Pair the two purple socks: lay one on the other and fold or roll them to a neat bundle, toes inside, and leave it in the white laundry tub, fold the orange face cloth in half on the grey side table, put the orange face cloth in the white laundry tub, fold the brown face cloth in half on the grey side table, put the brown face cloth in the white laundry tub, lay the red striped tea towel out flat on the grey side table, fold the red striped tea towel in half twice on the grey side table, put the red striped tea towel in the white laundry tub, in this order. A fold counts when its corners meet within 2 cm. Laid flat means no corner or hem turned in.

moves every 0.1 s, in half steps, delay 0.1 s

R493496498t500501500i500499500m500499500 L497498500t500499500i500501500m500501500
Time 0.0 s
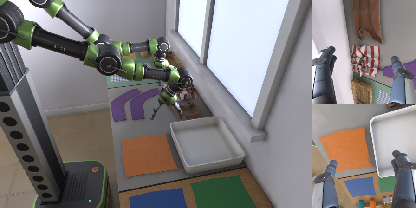C537 R509688480500600500600500507126t500425646i512574647m488574647e447602466 L518688573548588503412548494126t500575645i512426647m488426647e420628566

R510500497500510487500t500509500i500491500m500491500 L497490505499488496500t500491500i500509500m500509500
R539504494499528470500t500512500i500488500m500488500 L495480517498468488500t500488500i500512500m500512500
R548506489497546458500t500511499i500489499m500489499 L490466526495446481500t500489500i500511500m500511500
R543498483496560460500t500510499i500490499m500490499 L484456531492432478500t500489500i500511500m500511500
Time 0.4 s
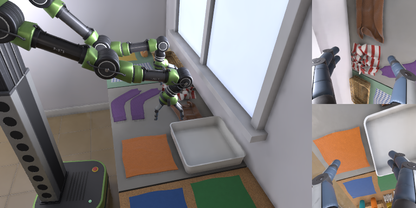C537 R514689479509600499600491498111t500435646i512563647m488563647e445606466 L518686574550586508415551485112t500565646i512437647m488437647e419629566

R520488476498568466500t500511500i500489500m500489500 L472450533488422476500t500489500i500511500m500511500
R499478473502572470500t500512500i500488500m500488500 L461446534484416477500t500489500i500511500m500511500
R479468471507576474500t500512500i500488500m500488500 L447444530480412478500t500489500i500511500m500511500
R459458472510580477500t500512500i500488500m500488500 L433440526474408480500t500489500i500511500m500511500
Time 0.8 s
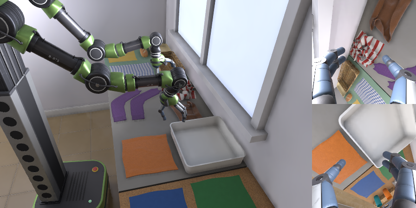C537 R518687476526596491588472461083t500449645i512549647m488549647e434620462 L514678580554580526438558448085t500552646i512450647m488450647e411636567

R436448472515582480500t500512500i500488500m500488500 L419440517468408482500t500489500i500511500m500511500
R413440475517580483500t500512500i500488500m500488500 L407440509462408485500t500489500i500512500m500512500
R390432479523578487500t500501500i500499500m500499500 L397442496459410487500t500489500i500512500m500512500
R371426484525574490500t500508499i500494499m500494499 L389442487454414491500t500496499i500503499m500503499
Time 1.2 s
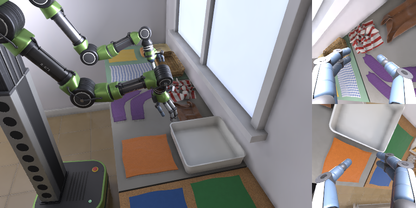C537 R508679471532594484557468424055t500463646i512536647m488536647e418636458 L501668583545581537481549415058t500538646i512463647m488463647e399642567

R357420489531570493500t500504500i500496500m500496500 L386444474452418495500t500488497i500509498m500509498
R348416497533564496500t500505500i500495500m500495500 L384444465451424496500t500497500i500502500m500502500
R346414504534560498500t500504500i500497500m500497500 L386446458450430499500t500490498i500508499m500508499
R344414508534554501500t500513497i500491498m500491498 L390448453449438500500t500501501i500500501m500500501
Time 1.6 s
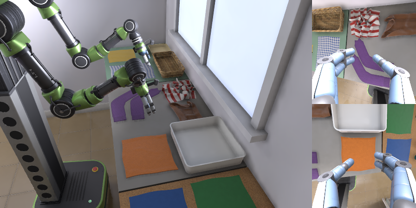C537 R485665470530595489521482404047t500468645i512532646m488532646e397647454 L482659579532589531525524406042t500529645i512470646m488470646e387647566

R349418514534546501500t500504500i500497500m500497500 L397450452451446503500t500503501
R358422515532538502500t500497501i500501501m500501501 L406454450454454504500
R389440513525528503500 L429464460467466504500
R434464507 L457480476
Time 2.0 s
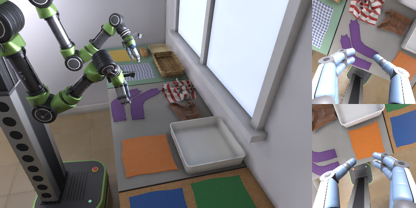C537 R460652472529596499495501400040t500472645i512529646m488529646e377652452 L465651570524596514553499415043t500531645i512471647m488471647e377650565

hold
hold
L501500502498500501500
R500500500 L498498501
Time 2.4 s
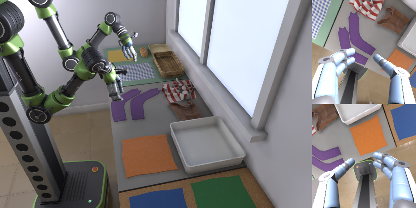C537 R455649473528596502490505401043t500469646i512530647m488530647e372652452 L461649568522597510558495419044t500531646i512471647m488471647e373651565

hold
hold
hold
hold
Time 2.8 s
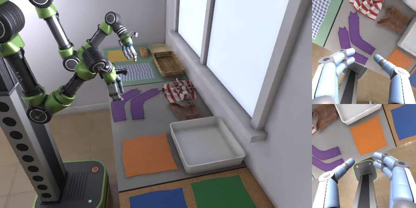C537 R454649473528596502490505401043t500469646i512530647m488530647e372652452 L461649568522597510558495419044t500531646i512471647m488471647e374651565

hold
R497498500 L499498498
hold
hold
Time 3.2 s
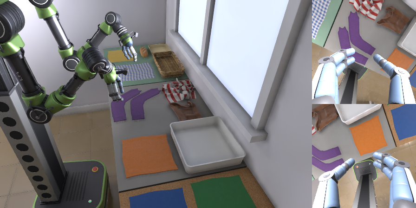C537 R455649473528596502490505401043t500469646i512530647m488530647e372652452 L461649568522597510558495419044t500531646i512471647m488471647e374651565

hold
hold
hold
B500501500
B500507502
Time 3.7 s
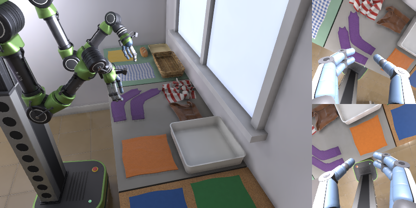C537 R454649473528596502490505401043t500469646i512530647m488530647e372652452 L461649568522597510558495419044t500531646i512471647m488471647e374651565

B501518506
L497500505 B501532511
B501544515
B501553518
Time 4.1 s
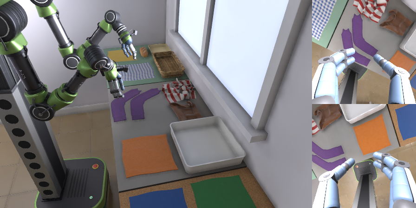C537 R455649482528596503492506400043t500469646i512530647m488530647e372652459 L460649578522597511560496420044t500531646i512471647m488471647e373651572

B502559520
B502563521
B502564522
R498500494 B501561521
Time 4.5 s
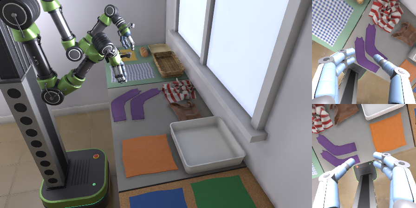C537 R455649516527596504498505400043t500469646i512530647m488530647e374652484 L454649612521597511564495423044t500531646i512471647m488471647e368651597

B501556519
B501550517
B501541514
B501529510
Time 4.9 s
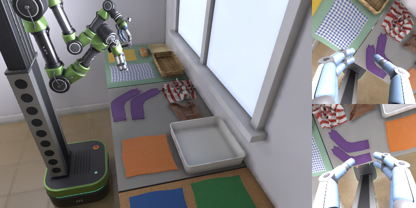C537 R452649545527596505503504400043t500469646i512530647m488530647e374652510 L446649641521597512568495427044t500531646i512471647m488471647e361651622

B501515505
hold
hold
hold
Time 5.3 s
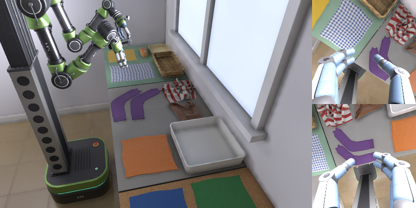C537 R452649552527596506505505400043t500469646i512530647m488530647e373652519 L445649647520597512569495428044t500531646i512471647m488471647e359651631

hold
hold
hold
hold
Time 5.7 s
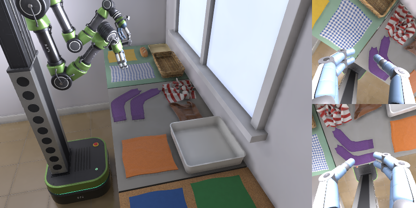C537 R452649551527596506505505400043t500469646i512530647m488530647e373652518 L445649646520597513569495428044t500531646i512471647m488471647e359651630

hold
hold
hold
R499504498 L499504498
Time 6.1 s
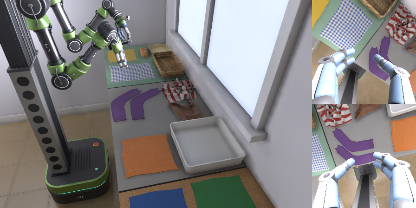C537 R452649551527596506505505400043t500469646i512530647m488530647e373652518 L445649647520597513569495428044t500531646i512471647m488471647e359651631

R497514500e501514502 L497514500e501514502
R497526503e503528500 L497528503e501528502
R497540500e503544500 L497540500e503544500
R497550500e500550500 L497550500e500550500
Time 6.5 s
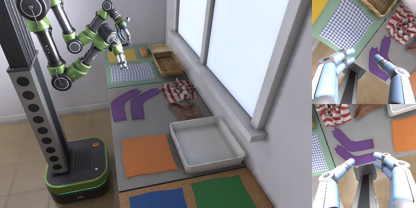C537 R452652551527596506505505400043t500469646i512530647m488530647e373654518 L445652647520597513569495428044t500531646i512471647m488471647e358653630

R499562498e493554498 L499560498e496554498
R499564498e493554498 L497562500e493554498
R497560500e496554498 L497558500e496554498
R497554500e500554500 L497554500e500554500
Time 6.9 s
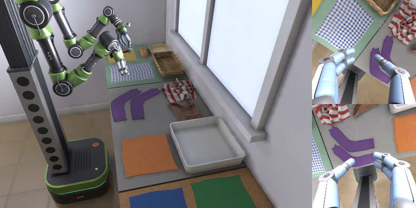C537 R452662551527596506505505400043t500469646i512530647m488530647e372663518 L445662647520597513569495428044t500531646i512471647m488471647e358661630

R497552500e500554500 L499554498e500554500
R497550500e503554500 L499552498e503554500
R499552498e503554500 L499552498e503554500
R499554498e501554502 L497552500e501554502
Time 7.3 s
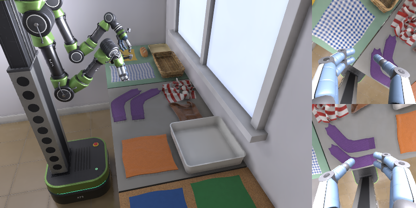C537 R452671551527596506505505400043t500469646i512530647m488530647e372672518 L445671647520597513569495428044t500531646i512471647m488471647e357670630

R499552498e503554500 L497552500e501554502
R497552500e500554500 L497552500e500554500
R497554500e500554500 L497554500e500554500
R497554500e500554500 L497554500e500554500
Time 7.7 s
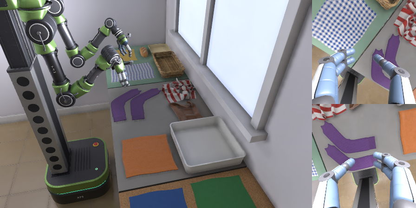C537 R452680551527596506505505400043t500469646i512530647m488530647e372681518 L445680647520597513569495428044t500531646i512471647m488471647e357680630

R497554500e500554500 L497554500e500554500
R497552500e503554500 L499552498e503554500
R497552500e503554500 L499552498e503554500
R499552498e503554500 L499550498e503554500
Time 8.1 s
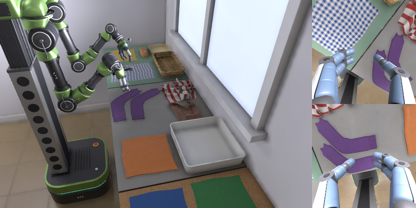C537 R452689551527596506505505400043t500469646i512530647m488530647e372690518 L445689647520597513569495428044t500531646i512471647m488471647e357689630

R499552498e503554500 L498552501e503554500
R499552498e503554500 L498552501e501554502
R497550500e504554502 L498550501e504554502
R497542500e510554502 L499542498e508552504
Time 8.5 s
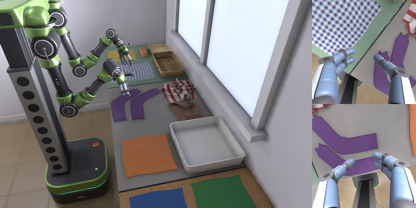C537 R452698551527596506505505400043t500469646i512530647m488530647e372699518 L445698647520597513569495428044t500531646i512471647m488471647e358698630

R497530500e511544501 L499530498e510542502
R500516500 L499516498
R500506500
hold
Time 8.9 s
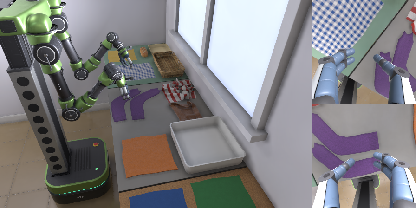C537 R452703551527596506505505400043t500469646i512530647m488530647e373707518 L445703647520597513569495428044t500531646i512471647m488471647e359705631

hold
R483526485497500500500t500499500i500501500m500501500 L504526466496498508500t500502500i500497500m500497500
R469552468494500499500 L513552433493496516500
R458572457494500502500t500499500 L517572406488494520500i500498500m500498500
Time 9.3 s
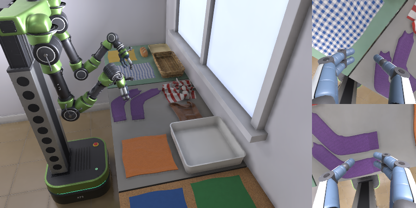C537 R451705550527596505505504400044t500469646i512530647m488530647e373707518 L445705645518598512570496428046t500532646i512469647m488469647e359705630

R457574453495498504500 L516572402487494519500
R459572456498498507500 L514570406486496514500
R463568461500498510500 L513566415486498511500
R467560465503498513500 L512560426485500507500
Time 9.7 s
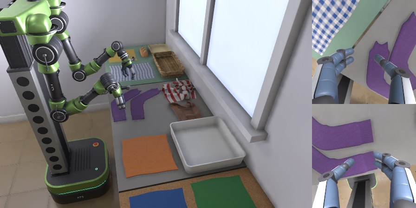C537 R444717542525597503505502400045t500468646i512531647m488531647e358707516 L448717628507600505572498431048t500533646i512468647m488468647e358706627

R472550471504496512500 L511550437485500504500
R477536478505496509500 L508536452488500502500
R485524484502498506500 L505524465491500502500
R490514490 L501514482
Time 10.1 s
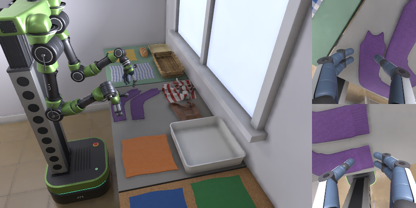C537 R440725538518598506507505400045t500468646i512531647m488531647e352706517 L450725618504600498572496431048t500533646i512468647m488468647e356706626

hold
hold
hold
hold
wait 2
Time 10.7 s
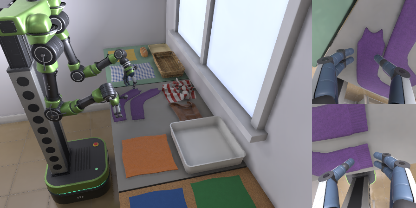C537 R439727537517598506507505400045t500468646i512531647m488531647e351706517 L450727616504600496572495431048t500533646i512468647m488468647e356706626

R498498501 L498498501
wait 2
R501520502500494513500 L500520500
R503540500497490525500 L500540500
R503552500497488531500 L499552498
R503548500497490525500 L499550498
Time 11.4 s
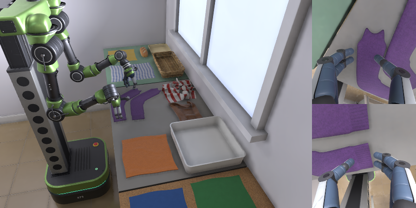C537 R439731537509599506510505401045t500468646i512531647m488531647e354706517 L450731617503600496572495431048t500533646i512468647m488468647e355706626

R500536500500494516500 L497538500
R497524500 L497524500
R497512500 L497512500
hold
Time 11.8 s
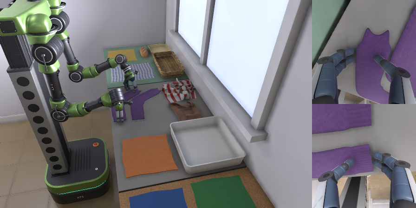C537 R439737537499600505513506401045t500468646i512531647m488531647e359707517 L450737616504600496572495431048t500533646i512468647m488468647e353706626

hold
L498504501
R498504501500500500500t500504500i500496500m500496500 Lt500496500i500504500m500504500
R498504504t500505500i500495500m500495500 L500504497t500495500i500505500m500505500
R498504507t500505500 L505504493t500495500
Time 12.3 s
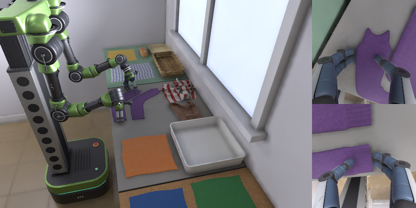C537 R439737537500600505513505401044t500469646i512530647m488530647e359707517 L450737617503600497572495431047t500532646i512469646m488469646e353706626

R496504511t500505500i500495500m500495500 L508504491t500495500i500505500m500505500
R497504513t500505500i500495500m500495500 L508504491t500495500i500505500m500505500
R497504513t500505500i500495500 L508504491t500495500
R497504513t500505500i500495500m500495500 L508504491t500495500i500505500m500505500
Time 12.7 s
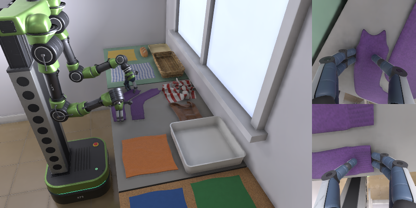C537 R439737539500600505513505401032t500476646i512525646m488525646e359707517 L451737616503600497572495431035t500526646i512474646m488474646e354706625

R497504513t500505500i500496500 L508504491t500495500
R496504514t500505500i500496500m500496500 L508504491t500495500i500504500m500504500
R496502514t500505500i500496500m500496500 L508502491t500495500i500504500m500504500
R497502513t500504500i500496500m500496500 L508502491t500495500i500504500m500504500
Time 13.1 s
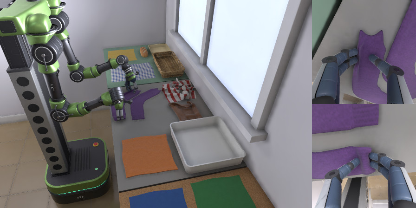C537 R439737541500600505513505401021t500483645i512520646m488521646e359707517 L453737614503600497572495431024t500519645i512478646m488478646e355706625

R497502513t500504500i500496500m500496500 L508502491t500496500i500504500m500504500
R496502511t500504501i500496501m500496501 L508502491t500496500i500504500m500504500
R496502508t500503501i500496501m500496501 Lt500496501i500504501m500504501
Rt500503500i500496500m500496500 L502502496t500496501
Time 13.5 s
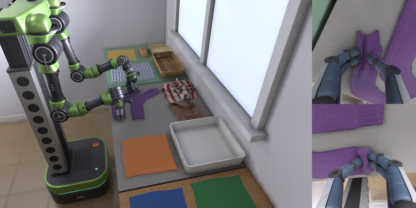C537 R439737543499600505513505401009t500489645i512515646m488516646e359707516 L454737613504600497572495431013t500513645i512482646m488482646e357706625

Rt500504500i500495500m500495500 Lt500496500i500504500m500504500
R497500500t500504500i500495500m500495500 L499500498t500495500i500505500m500505500
R497486500501504494500t500504501i500495500m500495500 L497486500t500495500i500505500m500505500
R497470500501506489500t500504501i500494500m500494500 L497470500t500495500i500505500m500505500
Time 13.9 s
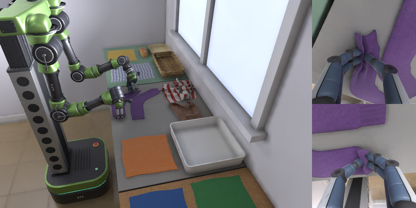C537 R438737543500600505513505401001t500493645i512511647m488512647e359707516 L455737612504600496572495431004t500507645i512487647m488486647e357706625

R497460500501508486500t500505499i500493499m500494499 L498458501t500495500i500506500m500506500
R494458499501508486500t500503499i500493499m500493499 L498458501i500506500m500506500
R496472498i500491499m500493499 L497472500t500498499i500507499m500507499
Rm500492499 Li500508499m500508499
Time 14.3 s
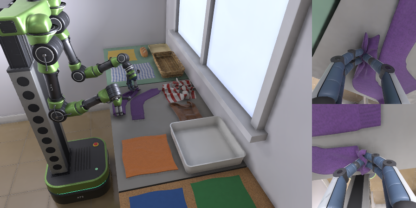C537 R438732543506600506510505401000t500494647i512508648m488509648e356706516 L455732612504600496572495431000t500505647i512490648m488490648e358706625

Ri500495498m500494499 Li500509498m500509498
R498498501t500511496i500492496m500493497 Lt500495498i500504498m500504498
Rt500516493i500488494m500490495 Lt500489495i500507496m500507496
Rt500519491i500485493m500487493 Lt500484493i500510495m500510495
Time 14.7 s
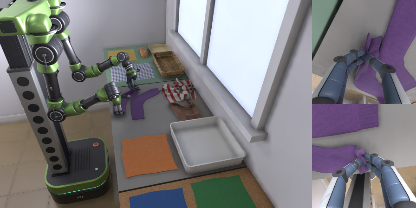C537 R438730543508599506508505401000t500492647i512507649m488507648e355706516 L455730612504600496572495431000t500508647i512494648m488493648e359705625

Lt500482491i500513494m500513494
hold
R500496500 L501496502
R511472501498504491500 L517472502501502502500
R528444503496508483500 L537442501503504503500
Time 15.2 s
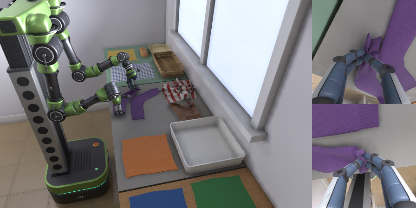C537 R438730543508599506509505401000t500494647i512506649m488507648e355706516 L455730612504600496572495431000t500506647i512493648m488493648e359705625

R541424506495512478500 L552422501505504503500
R549422507494512479500 L561420502505504503500
R555440507494512487500 L568440501505504503500
R559464506495510494500 L574462502503506503500
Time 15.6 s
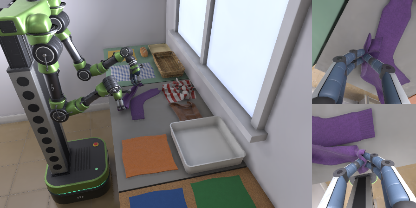C537 R443721544517598503504503400000t500494647i512506649m488507648e359707516 L461721612502600498571497430000t500506647i512493648m488493648e371702625

R563496508497508503500 L579496503503506503500
R568524507499504508500 L581522504501506502500
R565544507500500513500 L578544504500506500500
R562556506500496513500 L572556503499506498500
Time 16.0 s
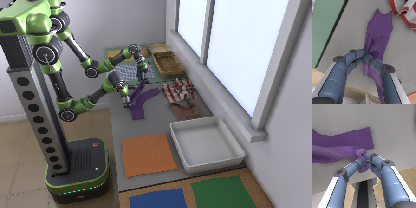C537 R455717545519598499498500400000t500494647i512506649m488507648e371707518 L475717613499600500569501427000t500506647i512493648m488493648e385697625

R553560506501494514500 L564560502
R548560505500492516500 L558560502500504497500
R541552506500494516500 L548554502500504497500
R534544504500496516500 L540546501
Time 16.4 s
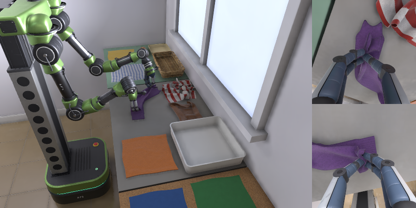C537 R465727546510600500501500400000t500494647i512506649m488507648e381706519 L487727613499600500566500425000t500506647i512493648m488493648e392693626

R524532504500498513500 L528532503
R514522501500500510500 L517520502
R507510502499500506500 L508510501
hold
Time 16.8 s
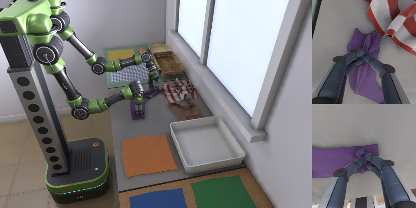C537 R470733547502600500503500400000t500494647i512506649m488507648e387704519 L493733614500600500565500424000t500506647i512493648m488493648e396690626

hold
hold
R499498498 L497498503
R499496496t500509494i500493495m500494496 L495496504500502500500t500492495i500505497m500505497
R499496493t500490498i500511498m500511499 L494496505t500511499i500489499m500489499
